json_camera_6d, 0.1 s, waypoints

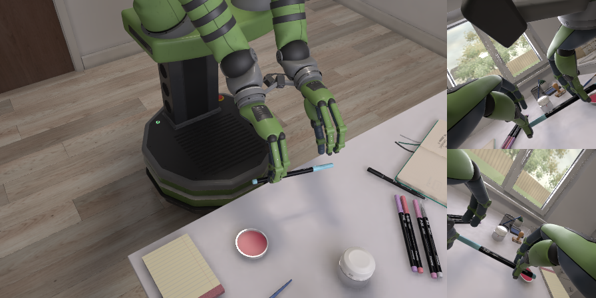R 105 53 812, 12 92 38, 28 33 -90, 7, tips 15 29 146, 23 51 143, 6 51 143. L 226 -3 840, 20 98 8, -23 -3 97, 35, tips 15 -16 147, 23 -66 144, 6 -66 143. Camera 713, 0 -71 -71
{"right": {"position": [0.105, 0.053, 0.812], "rotation": [0.952, -0.216, 0.215, 0.280, 0.334, -0.900], "gripper": 0.007, "thumb": [0.015, 0.029, 0.146], "index": [0.023, 0.051, 0.143], "middle": [0.006, 0.051, 0.143]}, "left": {"position": [0.226, -0.003, 0.840], "rotation": [-0.951, 0.218, -0.218, -0.231, -0.035, 0.972], "gripper": 0.035, "thumb": [0.015, -0.016, 0.147], "index": [0.023, -0.066, 0.144], "middle": [0.006, -0.066, 0.143]}}

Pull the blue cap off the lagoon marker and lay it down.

{"right": {"position": [0.105, 0.054, 0.811], "rotation": [0.952, -0.216, 0.215, 0.279, 0.335, -0.900], "gripper": 0.000, "thumb": [0.016, 0.046, 0.145], "index": [0.021, 0.043, 0.140], "middle": [0.006, 0.047, 0.141]}, "left": {"position": [0.226, -0.001, 0.840], "rotation": [-0.952, 0.217, -0.218, -0.230, -0.034, 0.972], "gripper": 0.036, "thumb": [0.015, -0.017, 0.147], "index": [0.023, -0.065, 0.144], "middle": [0.006, -0.065, 0.143]}}
